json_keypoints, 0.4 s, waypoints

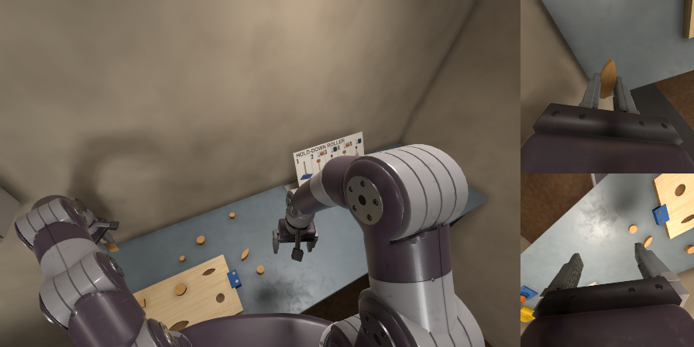R 330 -116 248, 0 0 -100, 0 100 0, 94. L 439 562 107, 0 0 -100, -98 17 0, 26. Base. Camera 24 -2 860, 72 -3 -69, -5 -100 0
{"right": {"points": [330.1, -116.3, 368.1, 329.8, -173.4, 248.2, 329.8, -59.4, 248.1]}, "left": {"points": [438.3, 561.9, 226.8, 415.9, 566.2, 106.7, 461.6, 558.1, 106.8]}, "base": [0.0, 0.0, 0.000]}

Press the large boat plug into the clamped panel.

{"right": {"points": [330.3, -116.1, 368.1, 330.1, -173.1, 248.1, 330.1, -59.1, 248.1]}, "left": {"points": [438.8, 562.4, 233.3, 420.8, 565.5, 113.3, 456.9, 559.1, 113.3]}, "base": [-0.1, 0.0, 0.000]}
